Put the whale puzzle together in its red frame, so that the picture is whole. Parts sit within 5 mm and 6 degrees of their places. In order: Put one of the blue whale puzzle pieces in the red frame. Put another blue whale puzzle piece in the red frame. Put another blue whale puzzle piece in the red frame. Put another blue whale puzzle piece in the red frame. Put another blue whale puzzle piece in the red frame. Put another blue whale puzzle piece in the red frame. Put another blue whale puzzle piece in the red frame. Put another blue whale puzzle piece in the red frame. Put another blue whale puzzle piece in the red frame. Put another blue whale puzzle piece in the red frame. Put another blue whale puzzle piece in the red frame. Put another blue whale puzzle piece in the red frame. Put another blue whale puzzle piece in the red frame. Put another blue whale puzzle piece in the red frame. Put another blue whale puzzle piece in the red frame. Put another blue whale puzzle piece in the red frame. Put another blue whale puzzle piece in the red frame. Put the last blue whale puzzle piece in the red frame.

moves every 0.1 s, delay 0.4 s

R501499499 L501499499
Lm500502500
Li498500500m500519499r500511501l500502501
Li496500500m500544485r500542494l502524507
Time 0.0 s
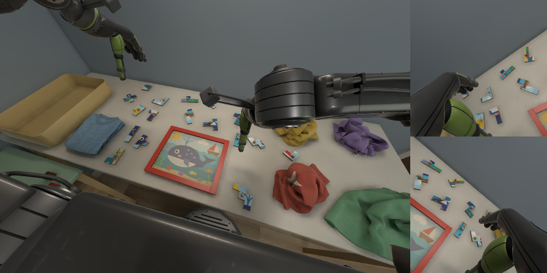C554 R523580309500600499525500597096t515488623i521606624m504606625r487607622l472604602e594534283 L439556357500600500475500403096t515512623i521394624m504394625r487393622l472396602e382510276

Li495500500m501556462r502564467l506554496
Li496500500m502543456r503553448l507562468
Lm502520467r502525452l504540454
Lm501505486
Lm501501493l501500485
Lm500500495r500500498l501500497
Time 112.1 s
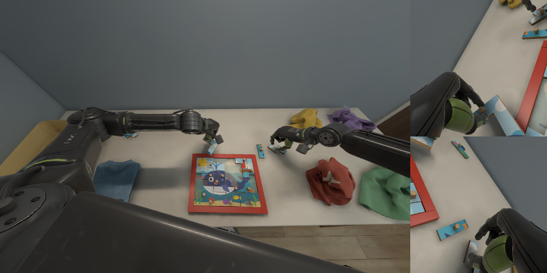C554 R580638330500600499448501586014t515526624i516567625m506544574r491540566l479539559e622557248 L504632337499600500444500417001t515466625i516443626m506456571r490460563l479461557e414581315

R498498499500500499500 L500513494
L499507499
hold
hold
hold
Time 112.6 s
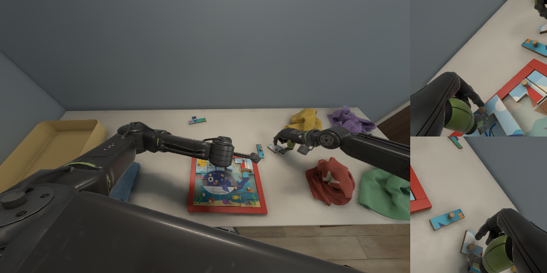C554 R583643331500600499452501587014t515526624i516567625m506544574r491540566l479539559e621559249 L515637320500600500480500402001t515466625i516443626m506456571r490459562l478460556e436595314

hold
R498499500 L498499500
R497499500 L497499501
L497499501
hold
hold
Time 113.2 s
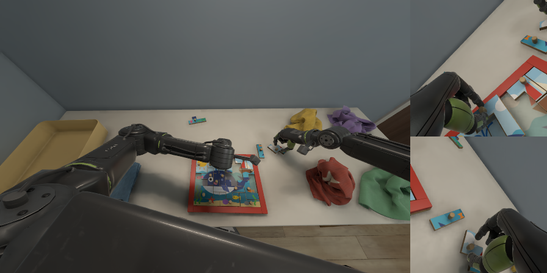C554 R583643331501600499452501587014t515526624i516567625m506544574r491540566l479539559e621559249 L515639320500600500480500402001t515466625i516443626m506456571r490459562l478460556e436596313

L496504499497498498500
L494508499495496497500
L495506499496496497500
hold
L499499499
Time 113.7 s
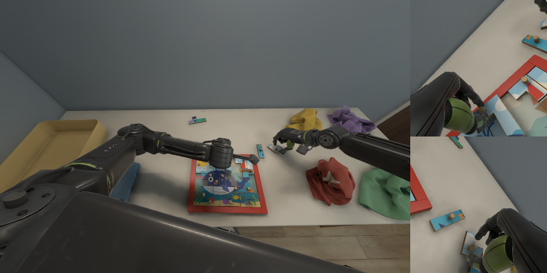C554 R583643331501600499452501587014t515526624i516567625m506544574r491540566l479539559e621559249 L515639320500600500480500402001t515466625i516443626m506456571r490459562l478460556e435596313

hold
hold
L499502500
L498505500500501500500
L498507500
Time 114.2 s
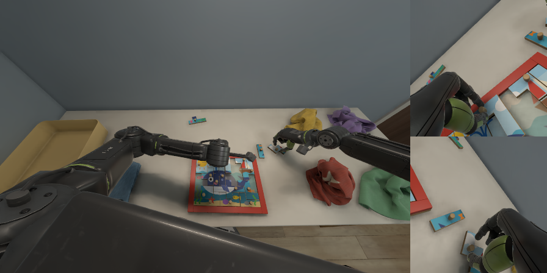C554 R583643331501600499452501587014t515526624i516567625m506544574r491540566l479539559e621559249 L513641320503600495485496401001t515466625i516443626m506456571r490459562l478460556e433597312

L498506500500500500500
hold
hold
hold
R499503500t500504500i500496500 Lt501498500i500502500
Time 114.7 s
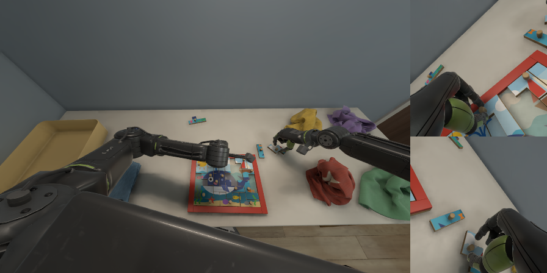C554 R583643331501600499452501587014t515526624i516567625m506544574r491540566l479539559e621559249 L513643320503600495484496401001t515466625i516443626m506456571r490459562l478460556e432598311

R499507500501500500500 L499499499t500501500i500501500
R499509500i500495500 Lt500502500i500498500
R499509500t500503500i500495500 Lt500504500i500496500
Rt500503500i500495500 Lt500509499i499489499m500500501r500500501l500500501
Rt500503500i500495500 L499497499t500507499m500500502r500500502
